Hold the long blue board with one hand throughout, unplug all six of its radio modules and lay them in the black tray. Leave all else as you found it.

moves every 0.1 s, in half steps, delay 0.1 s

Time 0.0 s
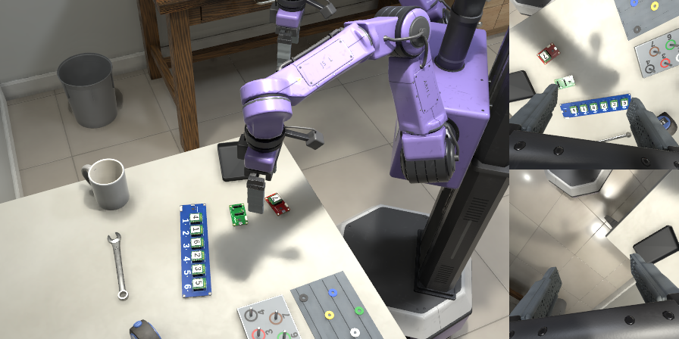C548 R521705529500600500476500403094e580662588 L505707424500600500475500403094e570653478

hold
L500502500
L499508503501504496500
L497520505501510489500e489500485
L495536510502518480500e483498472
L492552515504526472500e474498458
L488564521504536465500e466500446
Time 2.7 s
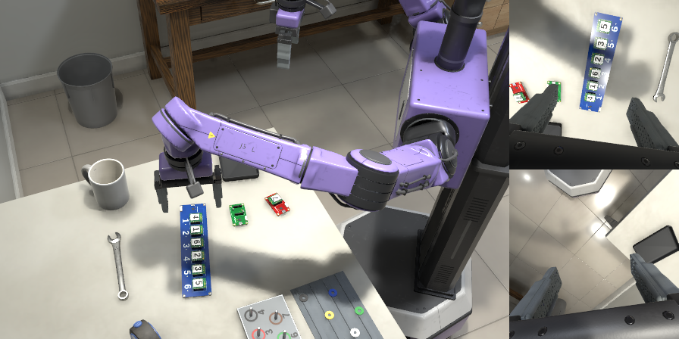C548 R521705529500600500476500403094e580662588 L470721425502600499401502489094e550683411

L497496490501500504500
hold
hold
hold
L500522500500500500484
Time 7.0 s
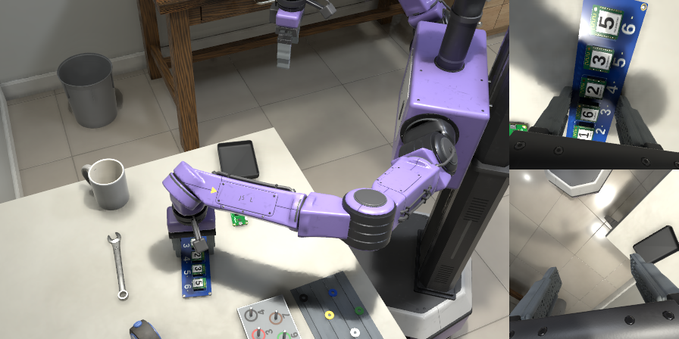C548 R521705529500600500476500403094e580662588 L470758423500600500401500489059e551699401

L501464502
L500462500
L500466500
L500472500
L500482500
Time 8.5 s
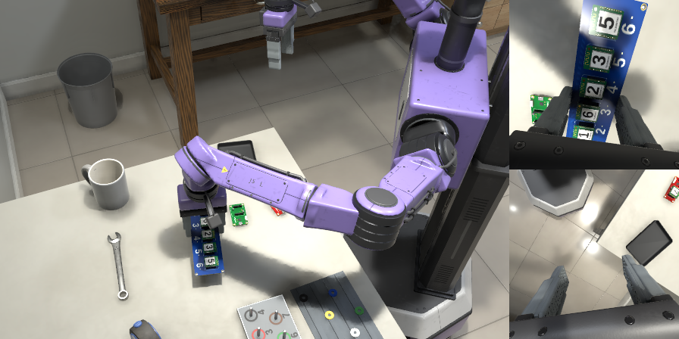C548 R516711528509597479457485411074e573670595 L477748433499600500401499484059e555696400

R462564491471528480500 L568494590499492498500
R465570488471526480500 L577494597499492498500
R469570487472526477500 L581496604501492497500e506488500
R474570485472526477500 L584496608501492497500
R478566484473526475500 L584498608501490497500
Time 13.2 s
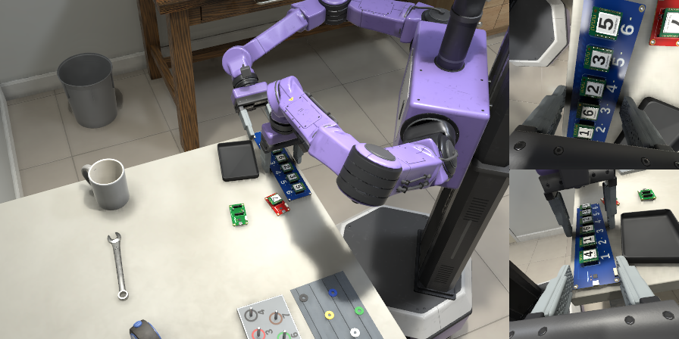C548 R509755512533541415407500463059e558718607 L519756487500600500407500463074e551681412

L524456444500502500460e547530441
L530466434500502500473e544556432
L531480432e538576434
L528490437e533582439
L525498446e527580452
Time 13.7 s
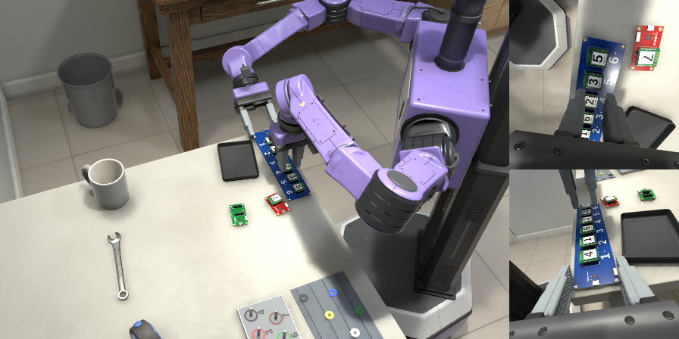C548 R509755512533541415407500464059e558718607 L524748475500600501407500464026e561692398

L520504456e520572464
L514508466497500499500e515556474
L511510476
L506508486
hold
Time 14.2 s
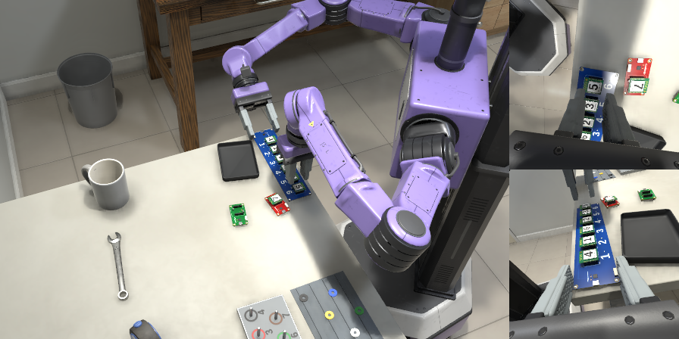C548 R509755512533541415407500464059e558718607 L527748468500600501407500464026e564702393

L501502497
hold
hold
L500510500
L500522500
L500528500
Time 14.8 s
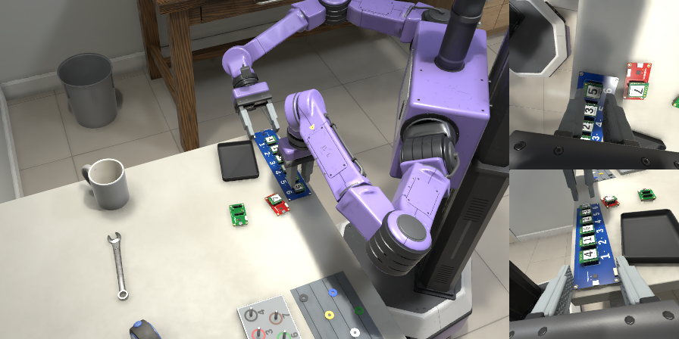C548 R509755512533541415407500464059e558718607 L527749467500600500407500464026e564703392

L501528502500498500500
L500524500
L500518500
L500510500
hold
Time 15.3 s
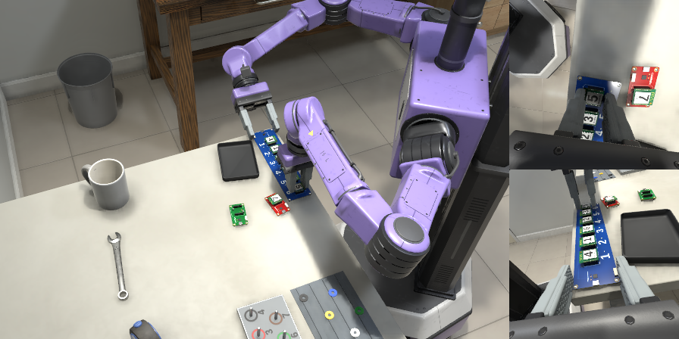C548 R509755512533541415407500464059e558718607 L527754467500600500407500463026e564705392

L500504500500500500474
hold
hold
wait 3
L500502500493500498500
L500502500486500494500
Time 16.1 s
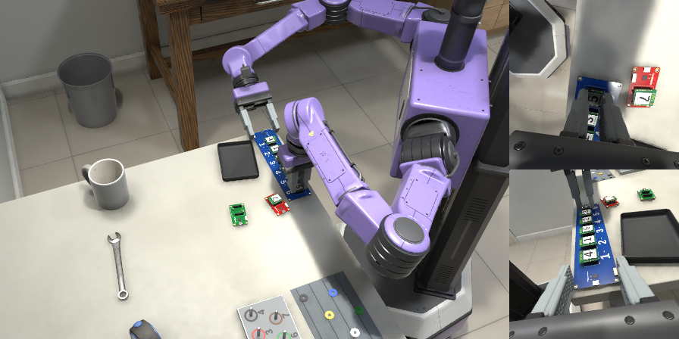C548 R509755512533541415407500464059e558718607 L528755467500600500407500463019e564705392

L500500500484500495500
hold
L500500500507500502500
L500498500522500510500
L500498500529500512500
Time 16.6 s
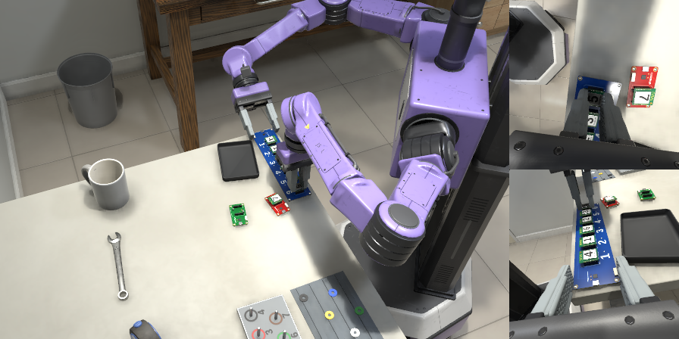C548 R509755512533541415407500464059e558718607 L528754467502600494407500463019e561700394

L500496500522500510500
L500496500500500500500
L499496503481500491500
L499496503474500489500
L499498503479500492500
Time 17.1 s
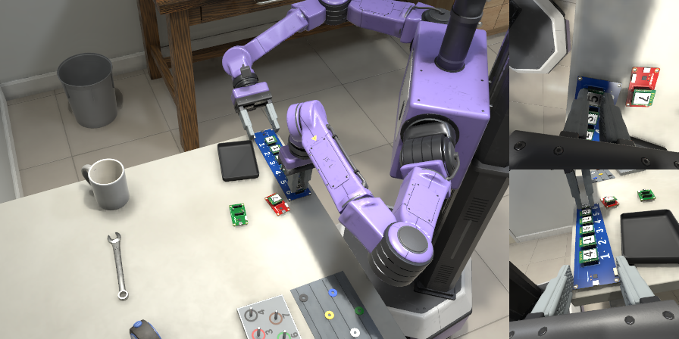C548 R509755512533540415407500464059e558718607 L528754467499600502407500463019e565707391

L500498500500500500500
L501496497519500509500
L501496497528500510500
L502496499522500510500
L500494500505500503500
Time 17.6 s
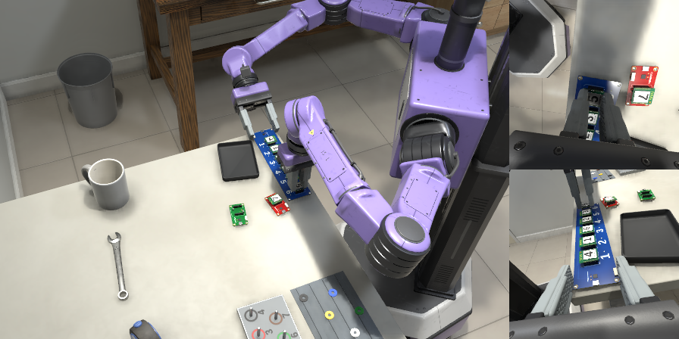C548 R509755512533540415407500464059e558718607 L528753467499600502407500463019e565707391

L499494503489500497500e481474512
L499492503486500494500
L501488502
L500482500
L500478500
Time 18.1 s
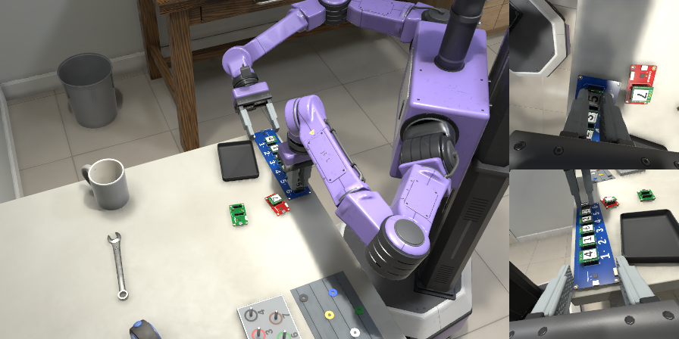C548 R509755512533541415407500464059e558718607 L527752467500600500407500463019e564705392

L500484500
hold
hold
L500498500
hold
hold
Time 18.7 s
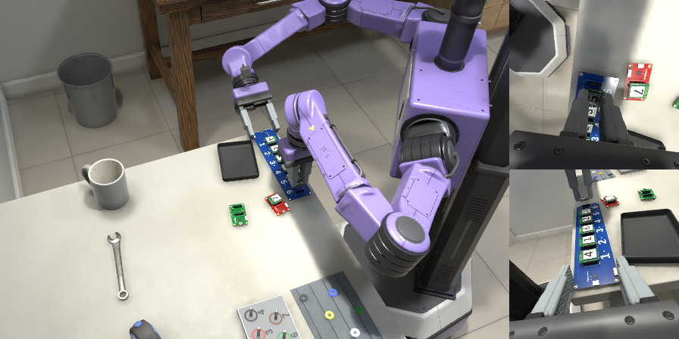C548 R509755512533541415407500464059e558718606 L527749467500600500407500463019e564704392

L492500507500486500500
L484498516500470500500
L472498525500458500500
L466498532500454500500
L458498540500452500500
L451496545501452502500
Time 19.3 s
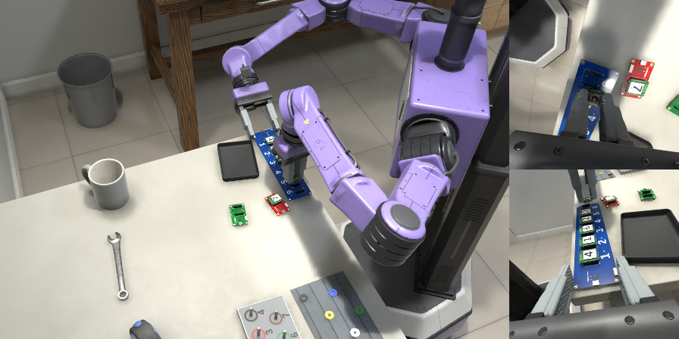C548 R509755512533541415407500464059e558718606 L524749470500600500416500446019e561698395

L443496552501452502500
L440498555501452502500e453450559
L440498555503452501500
L442500554503452501500
L445500551503452501500
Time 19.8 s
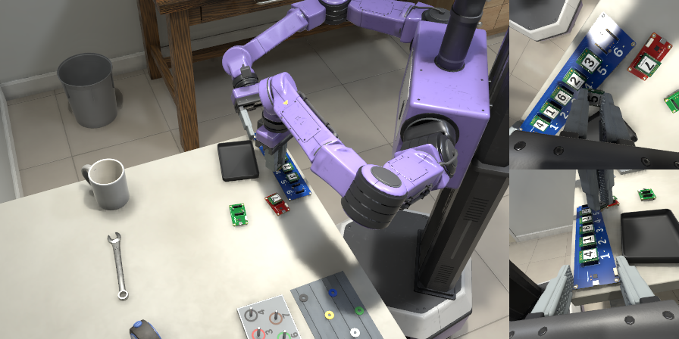C548 R509755512533541415407500464059e558718606 L512749481500600499441500419019e550685409

L448500548501452502500
L451500545501452502500
L454500542501452502500
L460502538503450501500e478482549
L463504535503450501500e481486546
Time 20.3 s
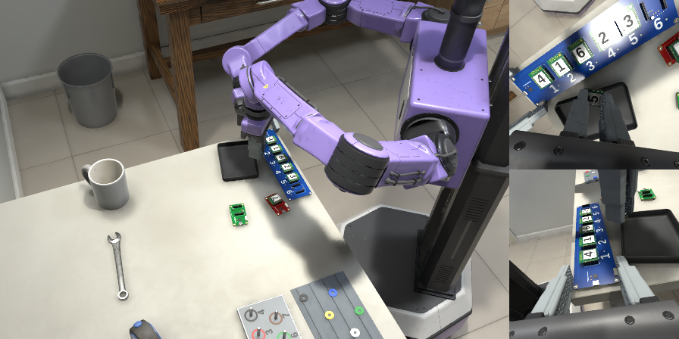C548 R509755512533541415407500464059e558718606 L503749489500600499468499405019e545680419

L469508527501452502500e485490538
L476514522500452500500e487490533
L485520513500452500500
L494522506500454500500
L499522503500468500500
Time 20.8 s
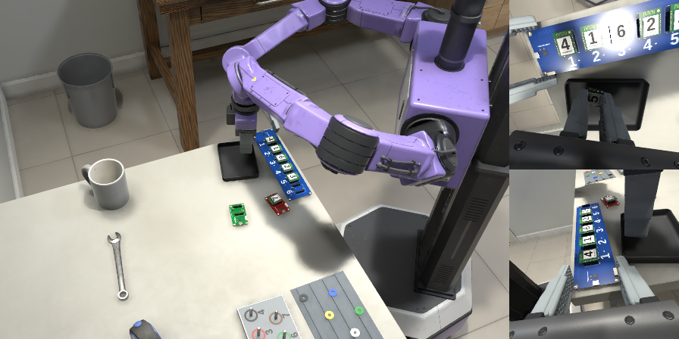C548 R509755512533541415407500464059e558718606 L497751495500600500505500400019e542677428

L500520500500482500500
L500516500
L500512500
L500508500
L500504500
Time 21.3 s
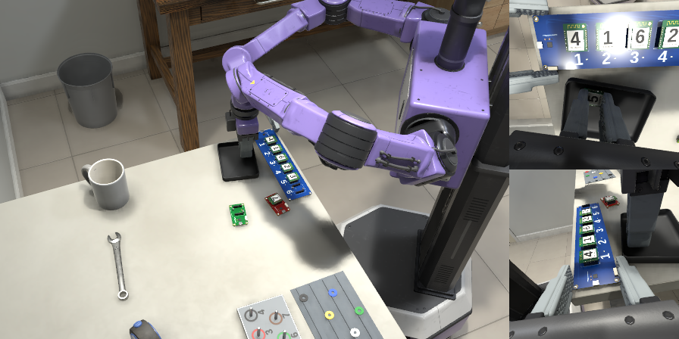C548 R509755512533541415407500464059e558718606 L496755495500600500516500401019e541677428

hold
hold
L500500500500500500510
L500500500500500500506
L500498500
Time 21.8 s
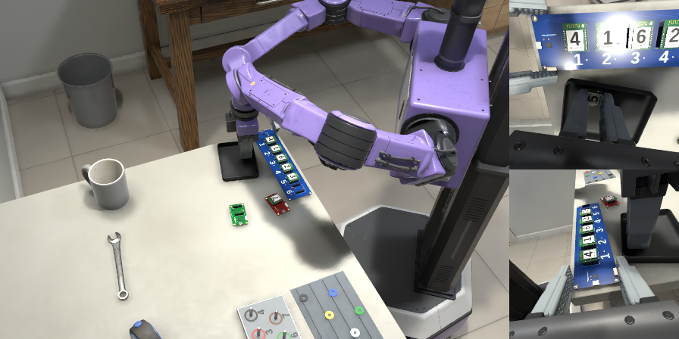C548 R509755512533541415407500464059e558718606 L496755495500600500516500401029e541677428

L500490500
L502482499500502500500
L505474496500514500500
L510472493500530500500e508506479
L524476484500542500500
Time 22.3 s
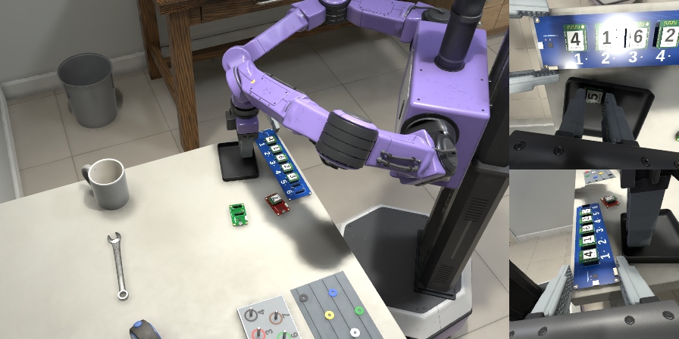C548 R509755512533541415407500464059e558718606 L497753495500600500514500401025e542676428

L536482474500546500500
L546488467500548500500
L551492463500548500500
L555496462500548500500
L554498460500548500500e528530441
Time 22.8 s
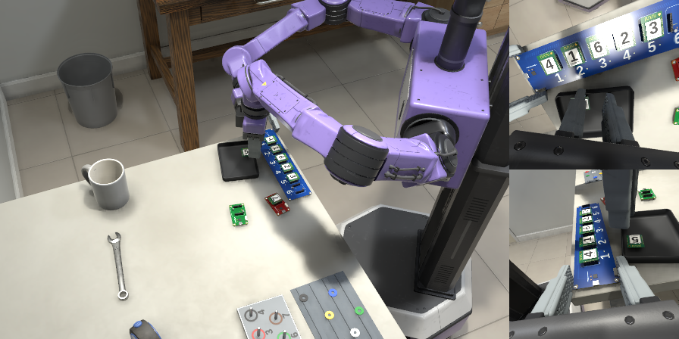C548 R509755512533541415407500464059e558718606 L504749490500600500484500401025e546679419

L553500462499548498500e526534444
L549500464499548498500
L546502467497548499500
L545502469498548501500
L541504470500548500500
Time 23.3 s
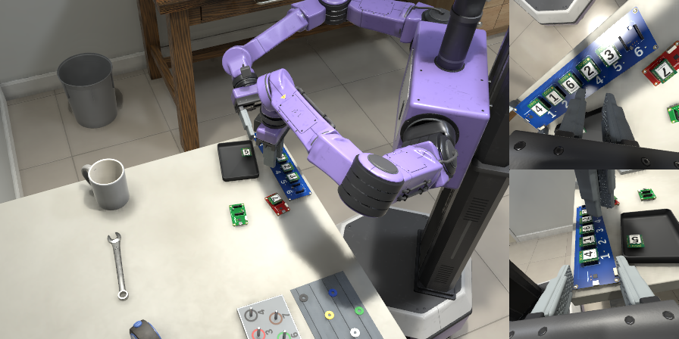C548 R509755512533541415407500464059e558718607 L514749483500600500452500412025e552685408

L540504473499548498500
L534504475499548498500
L531506478497548499500
L526508481500548500500
L522512485500548500500
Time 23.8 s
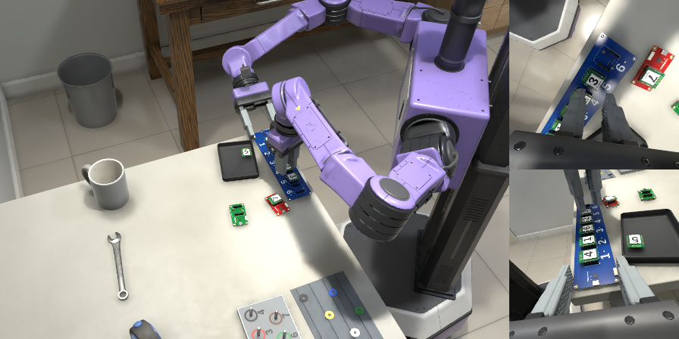C548 R509755512533541415407500464059e558718607 L521750477500600500426500433025e556691401

L514516491500548500500
L507520496500546500500e496526493
L502520499498534501500
L502516499
L500512500
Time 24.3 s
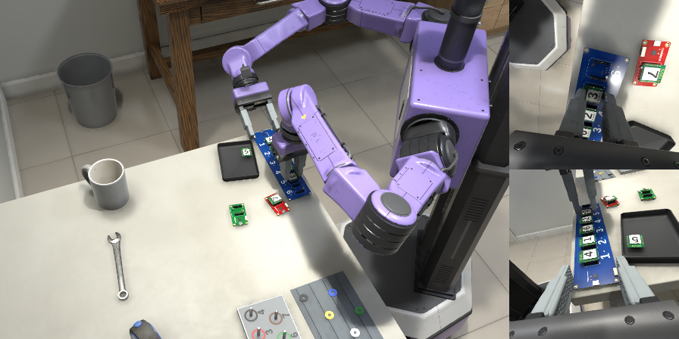C548 R509755512533541415407500464059e558718607 L524753475500600500408500460025e557696398

L500510500
L500506500
hold
L500504500499500498475
hold
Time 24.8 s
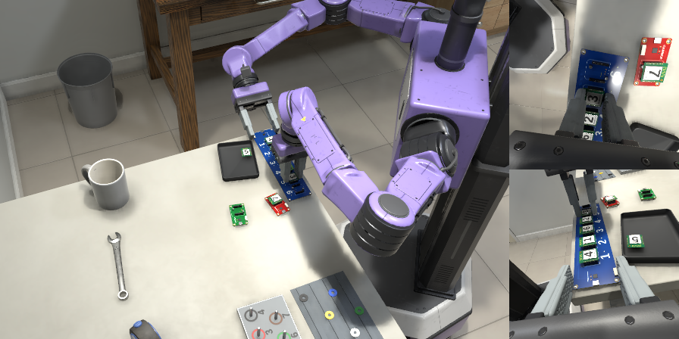C548 R509755512533541415407500464059e558718606 L524755475499600500407499463025e557697398

hold
hold
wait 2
L500502500492500496500
L500500500486500494500
L500500500484500495500
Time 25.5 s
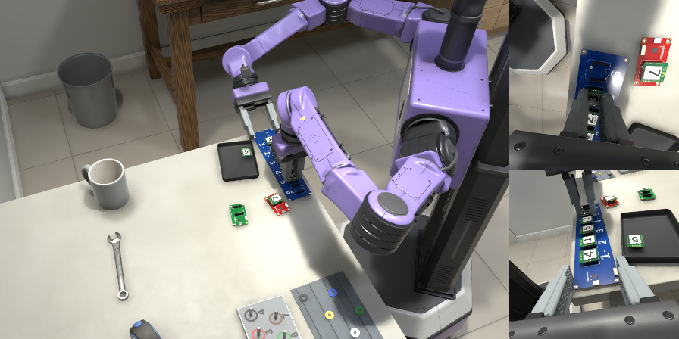C548 R509755512533541415407500464059e558718607 L524754475501600498407500463019e556697398

hold
L500498500507500502500
L499498498524500509500
L499496498529500512500
L499496498524500509500
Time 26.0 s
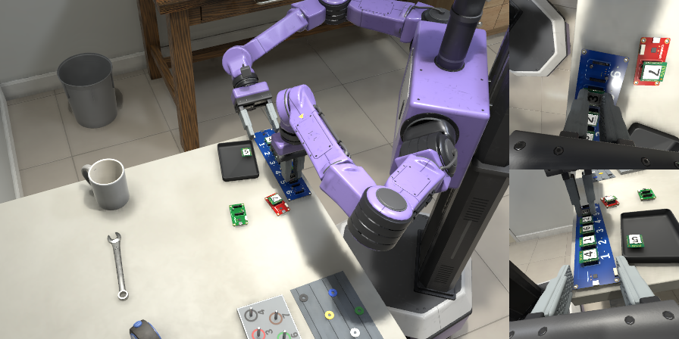C548 R509755512533541415407500464059e558718607 L524754475500600500407500463019e556695399

L500496500500500500500
L501496502481500491500
L501496502471500488500
hold
L500498500500500500500
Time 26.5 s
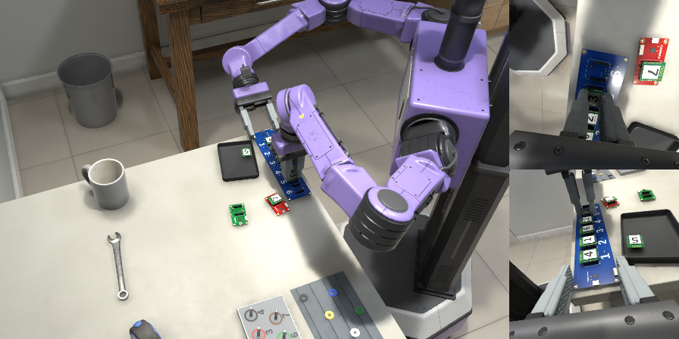C548 R509755512533540415407500464059e558718607 L524754475502600495407500463019e555693401

L499498498519500509500
L501496497526500511500
L502496499522500510500
L500494500505500503500
L501494502489500497500
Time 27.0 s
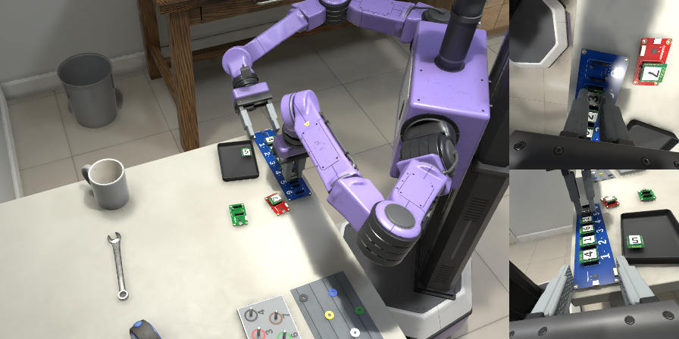C548 R509755512533540415407500463059e558718607 L524753475497600507407500463019e560701395

L499492503486500494500
L501488502
L500484500
L499480498
L500484500
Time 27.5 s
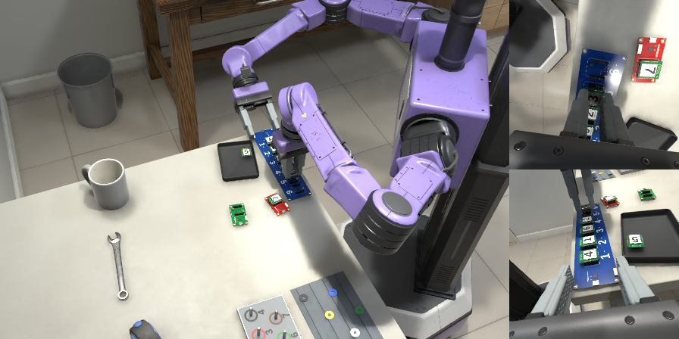C548 R509755512533541415407500464059e558718607 L524751475500600500407500463019e558695398

hold
hold
L500498500
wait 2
L492498502500484500500
L485498505500470500500e492492509
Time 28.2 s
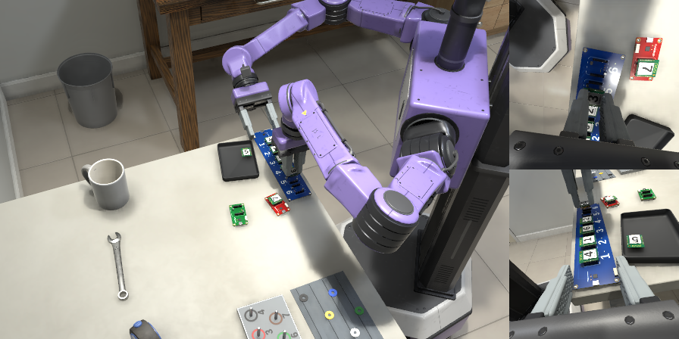C548 R509755512533541415407500464059e558718607 L524749475500600500407500463019e558695398

L473498508500458500500e486484517
L466498513500454500500e483480520
L461496515500452500500e483474524
L455496516500452500500e480472529
L451498518500452500500e479472532
